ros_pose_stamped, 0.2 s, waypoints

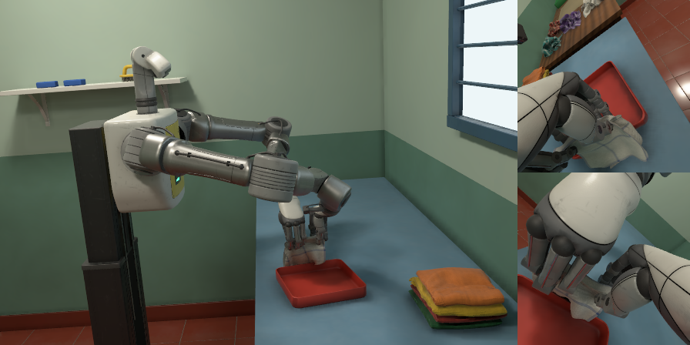R 553 -33 909, -3 14 -99, -19 97 15, 0, tips 18 45 132, 25 61 135, 7 62 135, -12 57 131. L 466 -52 909, 3 12 -99, -26 96 11, 1, tips 18 -45 132, 24 -62 134, 6 -63 134, -11 -60 132. Base. Camera 410 -1551 1482, -2 98 -22, 100 0 -7
right_pose: {position: {x: 0.5528, y: -0.0331, z: 0.9093}, orientation: {x: 0.097, y: -0.993, z: -0.073, w: 0.007}}
right_gripper: {position: 0.0004}
right_thumb: {thumb_x: 0.0177, thumb_y: 0.0447, thumb_z: 0.1325}
right_index: {index_x: 0.0248, index_y: 0.0609, index_z: 0.1348}
right_middle: {middle_x: 0.0068, middle_y: 0.0617, middle_z: 0.1347}
right_ring: {ring_x: -0.0118, ring_y: 0.0574, ring_z: 0.1315}
left_pose: {position: {x: 0.4662, y: -0.0520, z: 0.9086}, orientation: {x: -0.129, y: 0.990, z: 0.059, w: 0.022}}
left_gripper: {position: 0.0014}
left_thumb: {thumb_x: 0.0178, thumb_y: -0.0449, thumb_z: 0.1321}
left_index: {index_x: 0.0242, index_y: -0.0617, index_z: 0.1342}
left_middle: {middle_x: 0.0061, middle_y: -0.0633, middle_z: 0.1345}
left_ring: {ring_x: -0.0111, ring_y: -0.0605, ring_z: 0.1318}
base: {forward: 0.0000, left: 0.0000, turn_left: 0.000}

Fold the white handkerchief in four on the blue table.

right_pose: {position: {x: 0.5558, y: -0.0453, z: 0.9035}, orientation: {x: 0.097, y: -0.992, z: -0.078, w: 0.010}}
right_gripper: {position: 0.0000}
right_thumb: {thumb_x: 0.0177, thumb_y: 0.0506, thumb_z: 0.1305}
right_index: {index_x: 0.0237, index_y: 0.0577, index_z: 0.1333}
right_middle: {middle_x: 0.0066, middle_y: 0.0591, middle_z: 0.1336}
right_ring: {ring_x: -0.0118, ring_y: 0.0578, ring_z: 0.1315}
left_pose: {position: {x: 0.4680, y: -0.0646, z: 0.9033}, orientation: {x: -0.129, y: 0.989, z: 0.062, w: 0.022}}
left_gripper: {position: 0.0001}
left_thumb: {thumb_x: 0.0178, thumb_y: -0.0508, thumb_z: 0.1301}
left_index: {index_x: 0.0240, index_y: -0.0589, index_z: 0.1331}
left_middle: {middle_x: 0.0061, middle_y: -0.0619, middle_z: 0.1338}
left_ring: {ring_x: -0.0111, ring_y: -0.0600, ring_z: 0.1317}
